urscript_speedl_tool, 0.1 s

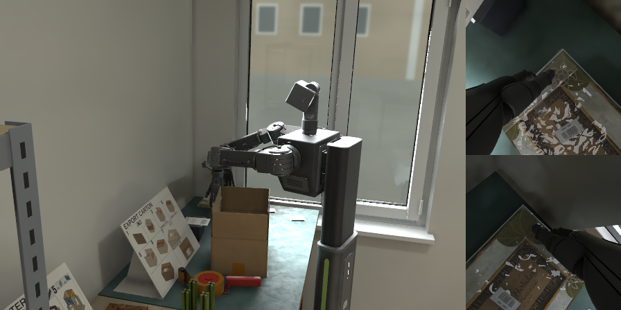R -40 811 2289, -12 77 -62, 19 63 75, 30, tips 58 74 73, 28 113 89, 5 120 95, -18 114 90, -39 96 78. L -63 811 2186, 16 77 61, 16 -63 76, 32, tips 58 -74 73, 28 -115 86, 5 -121 93, -18 -116 88, -39 -95 78. Base. Camera 1714, 1 26 96, 100 -2 0

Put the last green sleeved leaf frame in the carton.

speedl(in_tool([-0.005, -0.087, -0.103, 0.00, 0.00, 0.00]), a=5) # right
rq_move(208) # right
set_thumb([0.000, 0.000, 0.000]) # right
set_index([0.000, 0.000, 0.000]) # right
set_middle([0.000, 0.000, 0.000]) # right
set_ring([0.000, 0.000, 0.000]) # right
set_little([0.000, 0.000, 0.000]) # right
speedl(in_tool([-0.003, 0.085, -0.104, 0.00, 0.00, 0.00]), a=5) # left
rq_move(204) # left
set_thumb([0.000, 0.000, 0.000]) # left
set_index([0.000, 0.000, 0.000]) # left
set_middle([0.000, 0.000, 0.000]) # left
set_ring([0.002, 0.015, 0.010]) # left
set_little([0.000, 0.000, 0.000]) # left
set_base([0.000, 0.000, 0.00])
